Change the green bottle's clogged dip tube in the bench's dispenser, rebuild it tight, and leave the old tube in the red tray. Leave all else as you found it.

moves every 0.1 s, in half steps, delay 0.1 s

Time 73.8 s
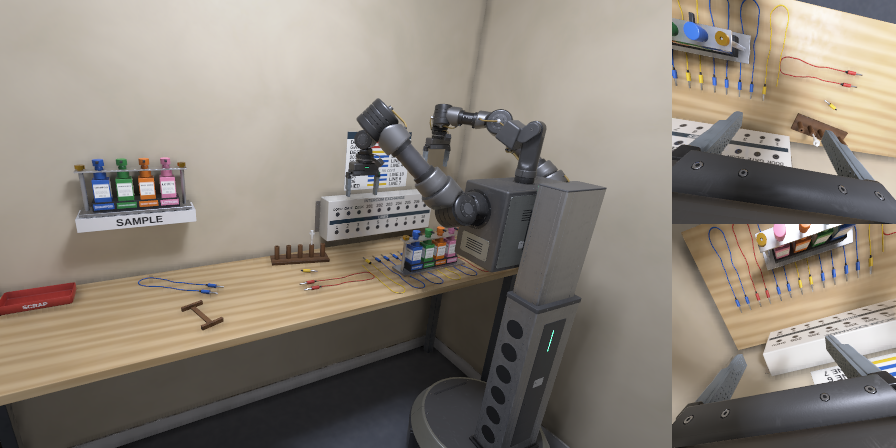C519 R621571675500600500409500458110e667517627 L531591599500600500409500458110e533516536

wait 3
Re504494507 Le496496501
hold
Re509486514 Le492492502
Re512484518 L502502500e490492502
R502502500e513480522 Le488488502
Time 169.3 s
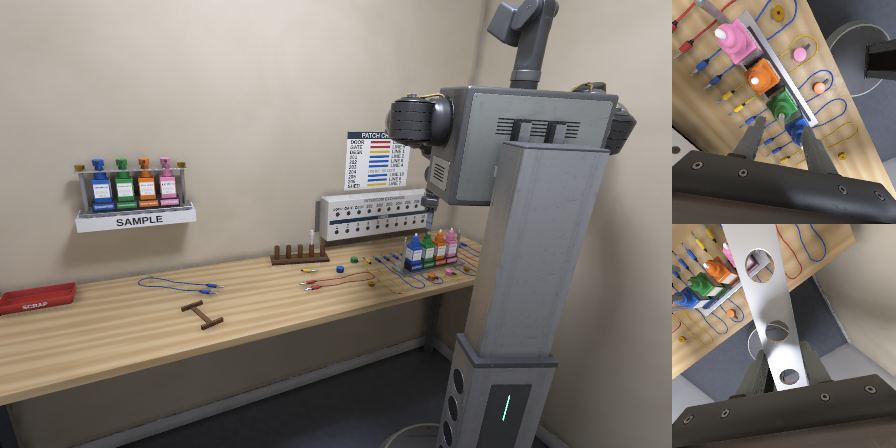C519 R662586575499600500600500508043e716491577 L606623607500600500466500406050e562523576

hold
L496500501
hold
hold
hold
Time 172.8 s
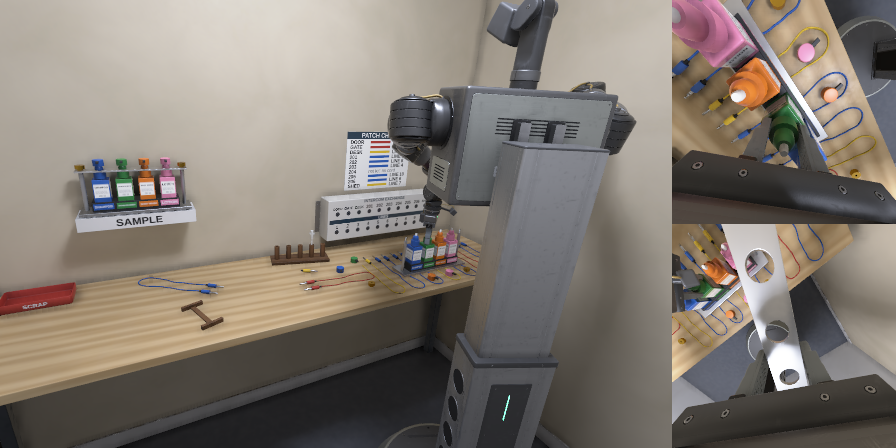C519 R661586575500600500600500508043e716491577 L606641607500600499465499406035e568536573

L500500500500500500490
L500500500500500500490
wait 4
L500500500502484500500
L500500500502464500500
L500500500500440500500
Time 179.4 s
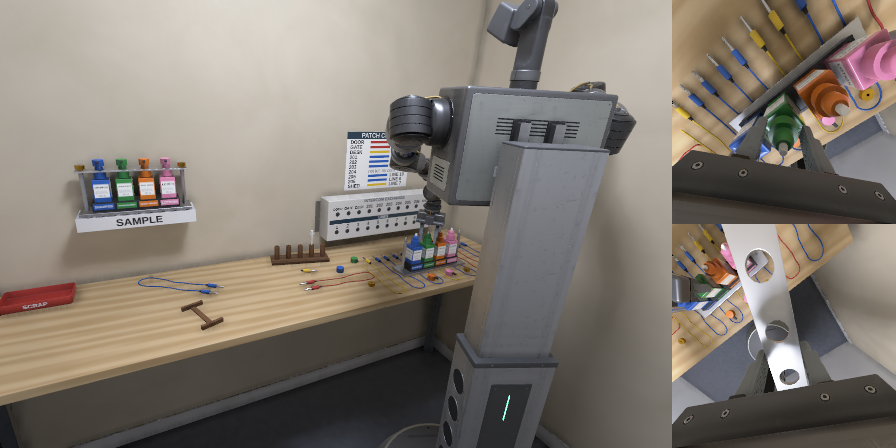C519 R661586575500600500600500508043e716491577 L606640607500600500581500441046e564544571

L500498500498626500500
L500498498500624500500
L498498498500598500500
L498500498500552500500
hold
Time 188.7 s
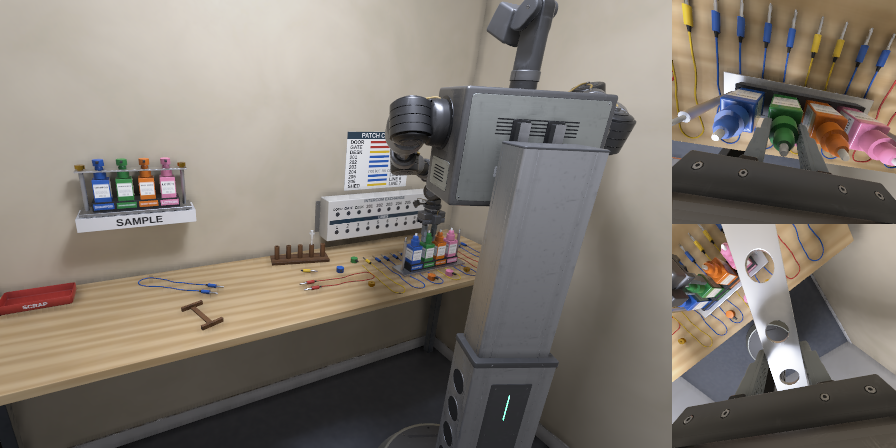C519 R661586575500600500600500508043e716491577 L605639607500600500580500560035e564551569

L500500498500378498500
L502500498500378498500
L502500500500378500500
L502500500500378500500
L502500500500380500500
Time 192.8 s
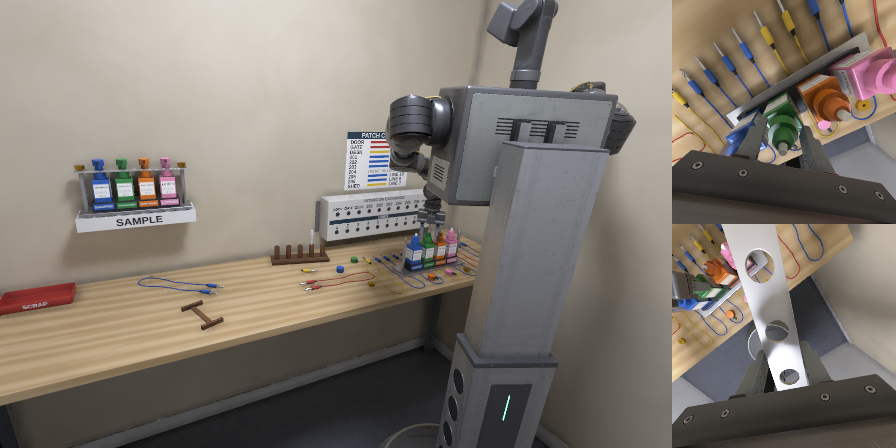C519 R661586575500600500600500508043e716491577 L606639607500600500589500453046e564545571

L500500500500618500500
L500500500500620500500
L498500500500612500500
L500498500498574500500
L500498500
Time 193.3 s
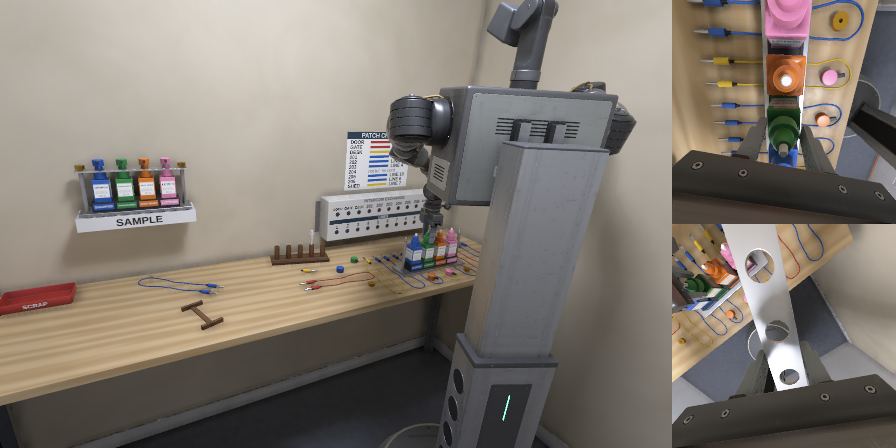C519 R661586575500600500600500508043e716491577 L605639607500600500511500401046e566539573

hold
hold
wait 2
L498500498
hold
hold
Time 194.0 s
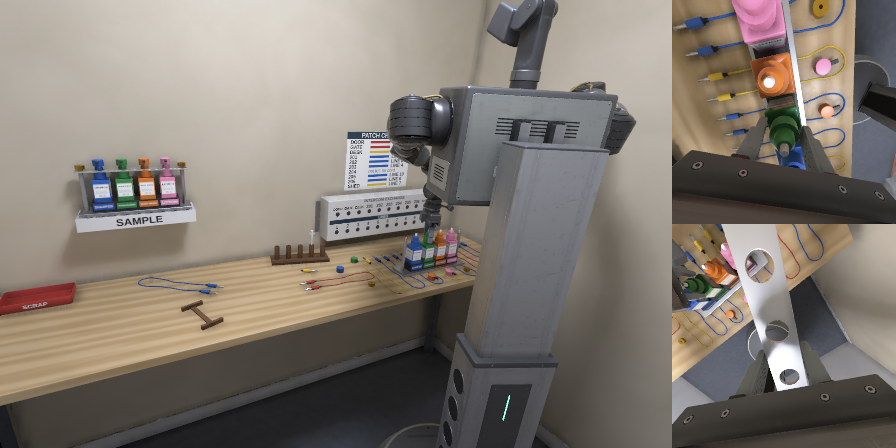C519 R661586575500600500600500508043e716491577 L605639607500600499505499400046e566538573

hold
L500500500500500498460
L500500500500500498460
L500500500500500500460
hold
L500500500502500500490
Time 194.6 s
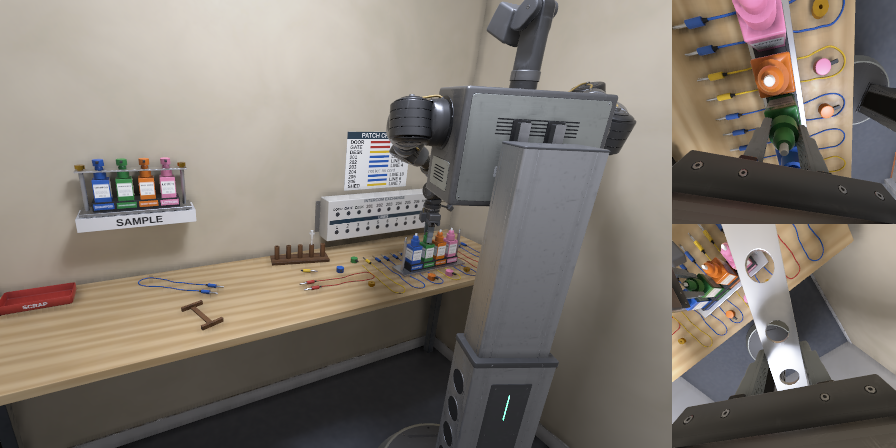C519 R661586575500600500600500508043e716491577 L605639607500600499505499400034e566539573

L500500500502500500490
L500500500500476500490
L500498500500434500500
L500498500500398500500
L500498500500384500500
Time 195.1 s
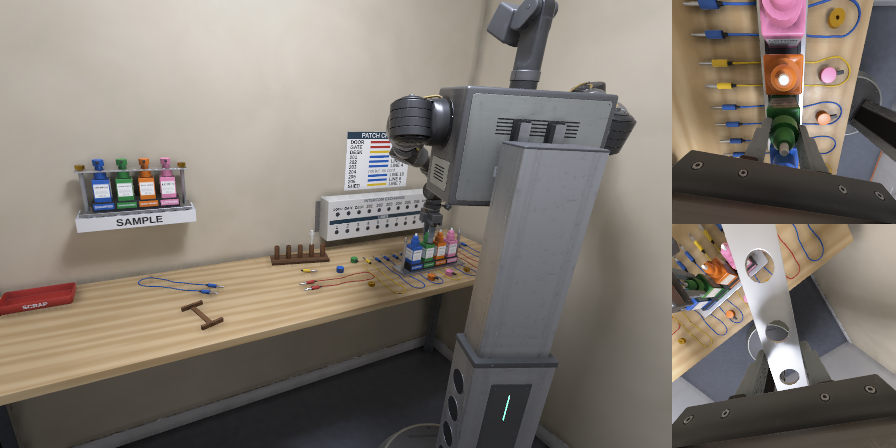C519 R661586575500600500600500508043e716491577 L605639607500600500541500409034e565541572

L500500500500380500500
L500500500502380500500
L500500498502380500500
L500498500500380500500
L500498500500382500500
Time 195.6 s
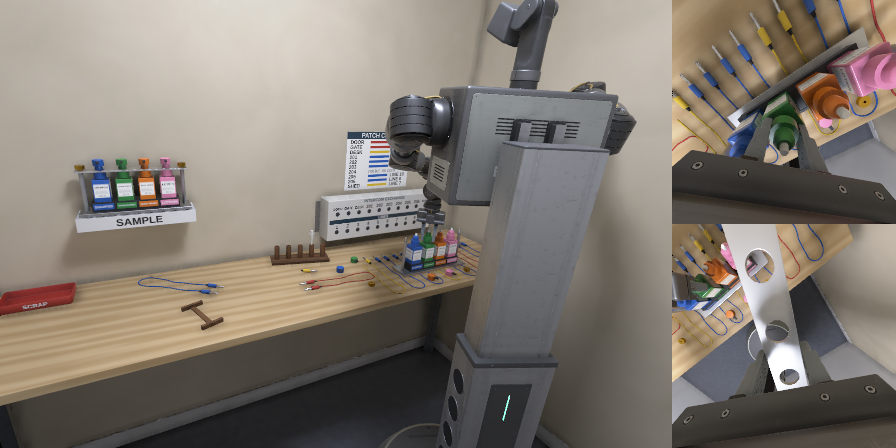C519 R661586575500600500600500508043e716491577 L605639607500600500599500488034e563547570

L500500500500382500500
L500500500500382500500
L500500500500380500500
L500498498500380500500
L500498498500380500500
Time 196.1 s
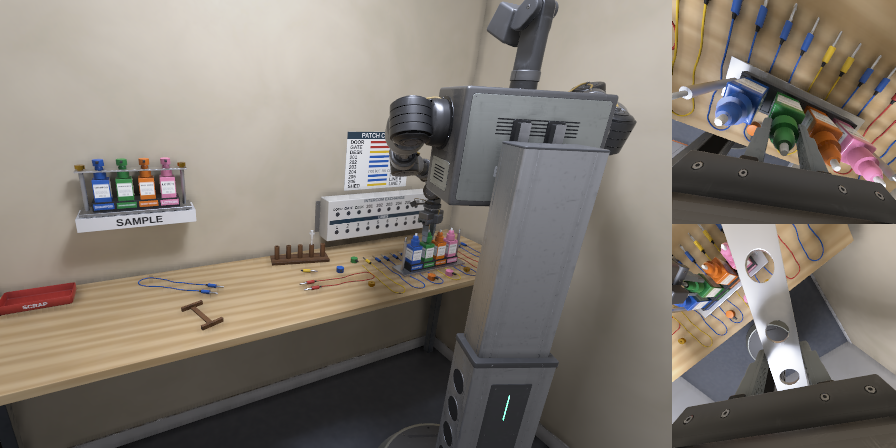C519 R661586575500600500600500508043e716491577 L605639607500600500563500578034e563551568

L500500500500380500500
L500500500500380500500
L500500498500380500500
L500498498500382500500
L500498500500382500500
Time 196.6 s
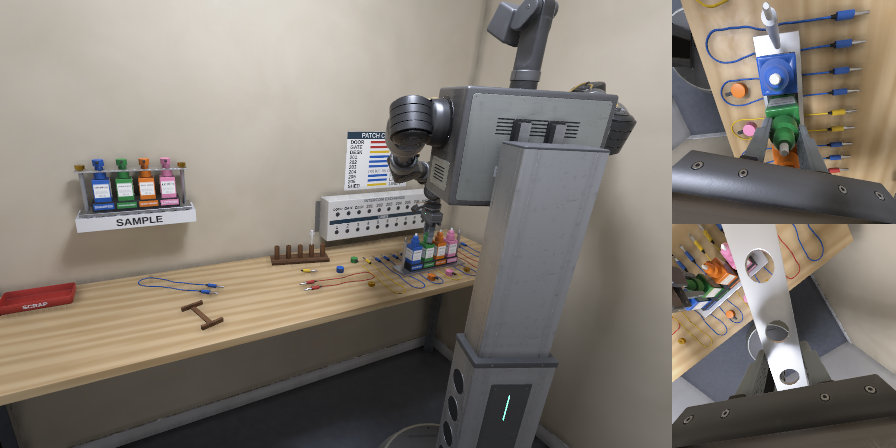C519 R661586575500600500600500508043e716491577 L605638607500600500467500594034e563555566

L500498500500380500500
L500500500500380500500
L500500498500380500500
L500500498500380500500
L500500498500382500500
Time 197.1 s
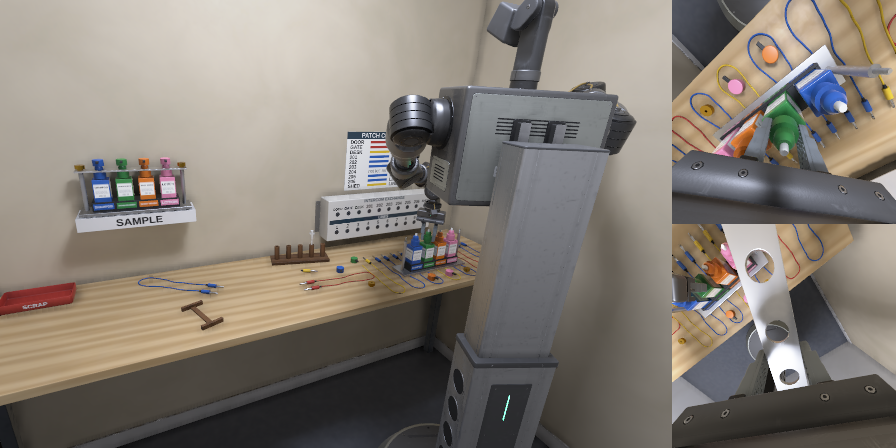C519 R661586575500600500600500508043e716491577 L605638607500600500402500520034e564559564

L500500500500406500500
L500498500500448500500
hold
hold
hold
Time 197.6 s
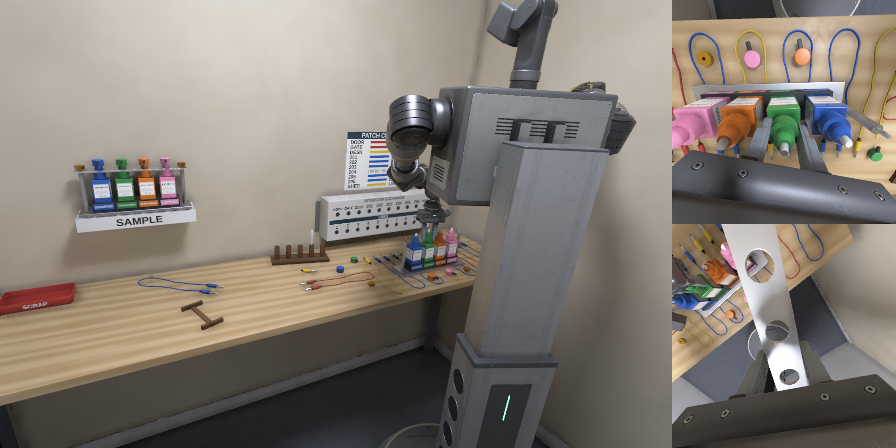C519 R661586575500600500600500508043e716491577 L605638607500600500402500478034e564560563

L500490500e496486509
L502480502502500500500e493472518
L503470504e488446529
L498468498e486442531
L495470497498500500500e488454523
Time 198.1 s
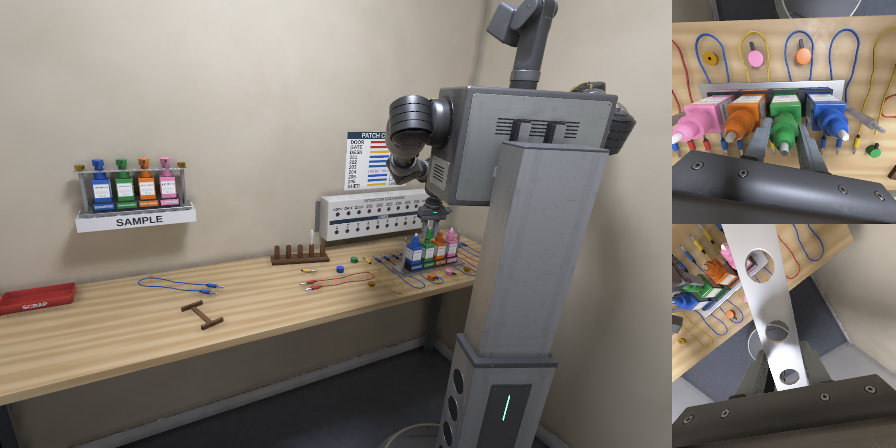C519 R661586575500600500600500508043e716491577 L606633607500600501402500478034e562552568

hold
L498494498
hold
hold
L500474500500520500500e495472513
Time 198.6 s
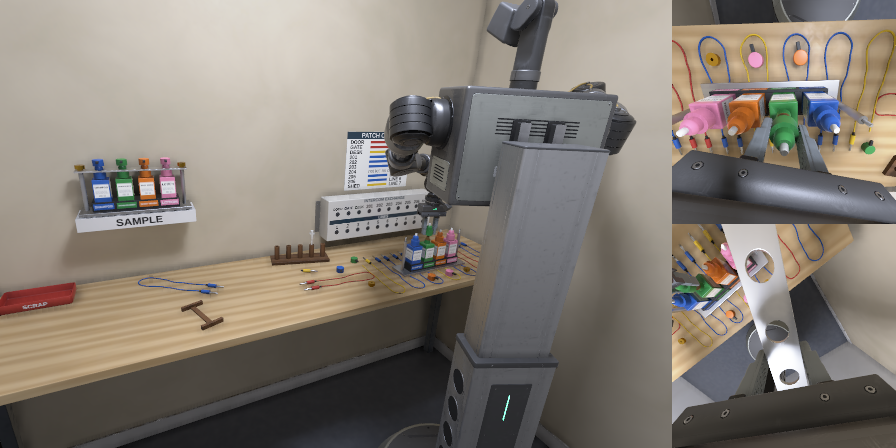C519 R661586575500600500600500508043e716491577 L605631607500600500402500478034e561550569

L494452499500542500500e481448524
L465446499500568500500e447430531
L433462491498586500500e418428529
L401480488498596500500e397424523
L387494484498596500500e395424515
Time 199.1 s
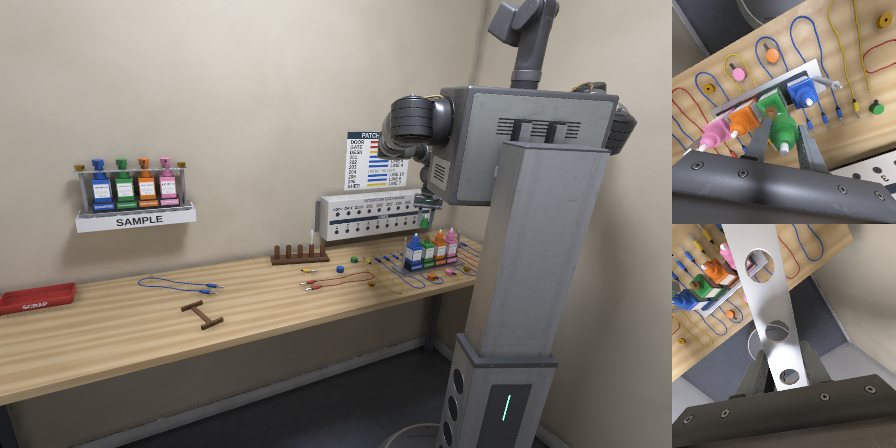C519 R662586575500600500600500508043e716491577 L595622606499600501406499535034e546534576

L382502483498592500500e395438503
L383504485498592500500e396456493
L385504485498592500500e396476482
L387504486500592500500
L385504487500594500500
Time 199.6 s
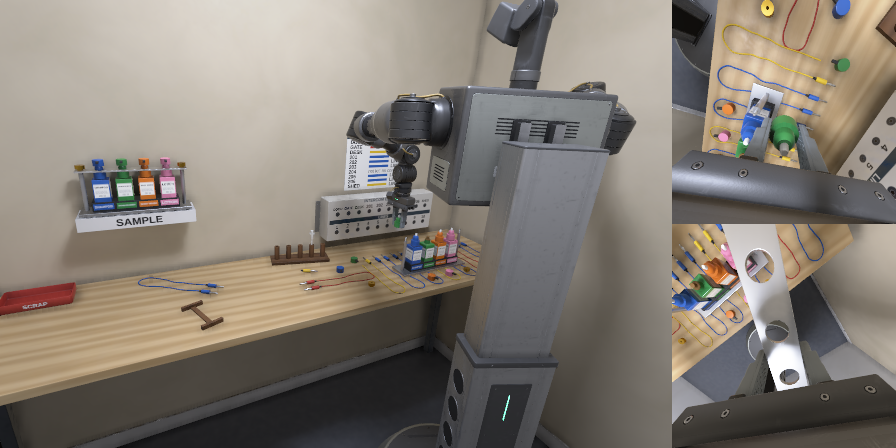C519 R661586575500600500600500508043e716491577 L566623602500600500458500591034e521524574

L383504487500594500500
L385506487500592500500
L387506486500594500500e427472470
L393516487500596500500e434484469
L406530489500598500500e442504467
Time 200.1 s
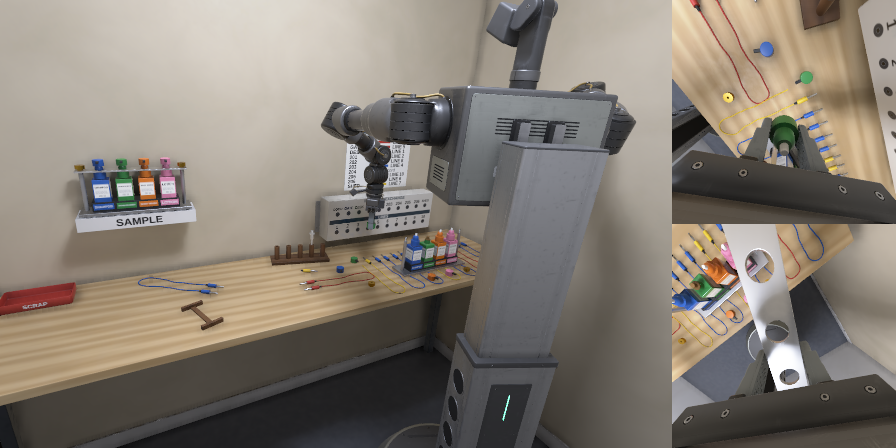C519 R661586575500600500600500508043e716491577 L538625599500600500537500593034e501519566

L427556491500600500500e459540472
L448578494500604500500e482556481
L471596498500600500500e506572491
L490608500500598500500e524582495
L500612500502594500500e535584499
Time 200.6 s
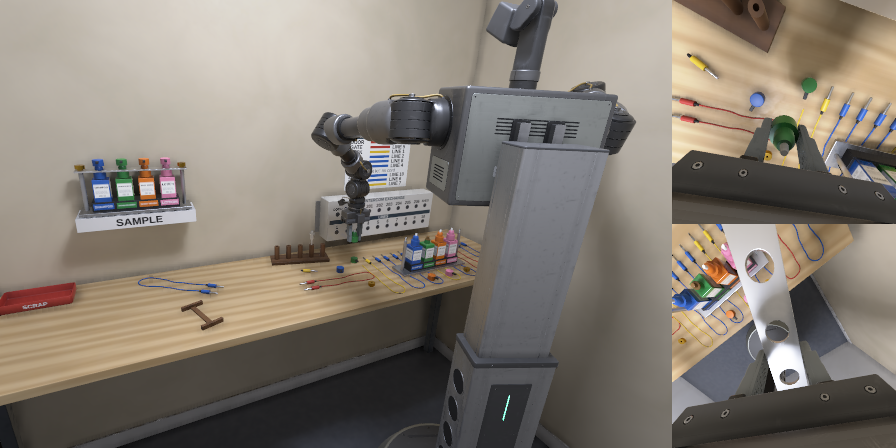C519 R661586575500600500600500508043e716491577 L526645597500600499594500534034e499533562

L504610499502590500500e540586496
L502598500502574500500e539580492
L502584500502554500500
L500566500502530500500
L500548500
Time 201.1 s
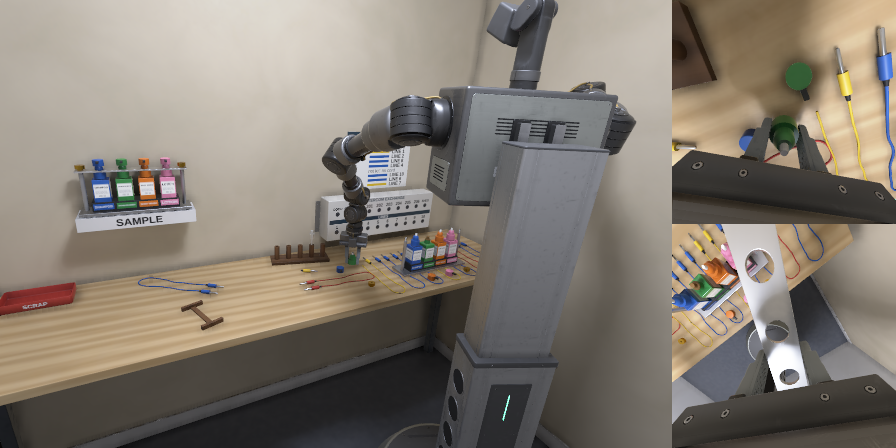C519 R661586575500600500600500508043e716491577 L527668597501600500598499480034e509551561

L500524500500502502500
L502508500500502500516
hold
hold
L496502501
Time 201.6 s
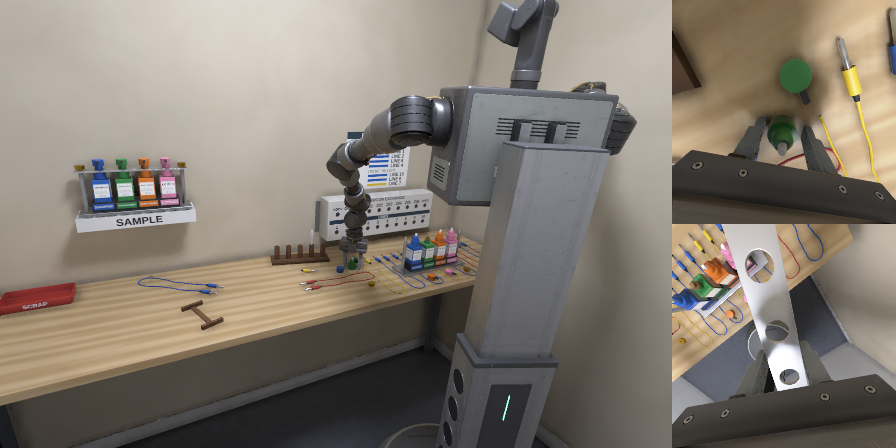C519 R662586575500600500600500508043e716491577 L527671597501600500597499478050e511553561

hold
hold
L498472500
L500440500502500500488
L515418495508506498500
L535422483517516494500
